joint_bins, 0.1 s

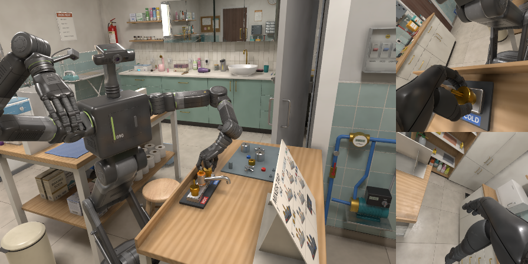R joints 139 65 -84 100 -82 106 -144, 368 -341 465, 0 0 -100, 100 0 0, 96, tips 15 -12 123, 21 106 124, 4 106 125, -13 107 122, -28 104 102. L joints 96 56 -108 99 131 -72 -92, 371 215 71, -2 -4 -100, 53 85 -4, 33, tips 16 -23 124, 24 -71 125, 7 -71 125, -10 -42 56, -22 -42 51. Torso joints 327. Base. Camera 1116 -593 703, -65 66 -37, 72 69 -4

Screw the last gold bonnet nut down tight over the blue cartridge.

128 128 128 128 128 128 128 255 128 128 128 128 128 128 128 128 128 128 128 128 128 128 128 126 115 131 120 122 105 101 48 128 128 128 128 128 128 128 128 128 128 128 128 128 128 128 128 128 128 128
